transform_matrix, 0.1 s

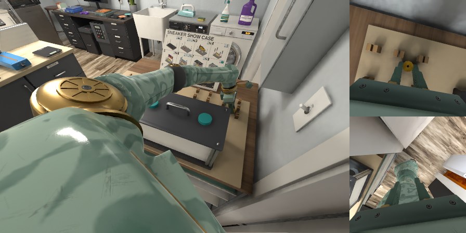R 262 -121 1187, 0 0 -100, -17 -99 0, 38. L 627 318 887, 21 -32 -92, -83 -55 0, 26. Base. Head 57 49. Camera 95 65 1411, 35 55 -76, 84 -54 0
right matrix: 0.986 -0.167 -0.005 0.262 -0.167 -0.986 -0.004 -0.121 -0.004 0.004 -1.000 1.187; gripper: 0.038
left matrix: 0.509 -0.833 0.214 0.627 -0.768 -0.553 -0.325 0.318 0.389 0.001 -0.921 0.887; gripper: 0.026
base: 0.000 0.000 0.000
head: 0.999 0.861

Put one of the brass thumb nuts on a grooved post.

left matrix: 0.510 -0.832 0.215 0.627 -0.767 -0.554 -0.323 0.317 0.388 0.000 -0.921 0.888; gripper: 0.000
head: 0.997 0.861
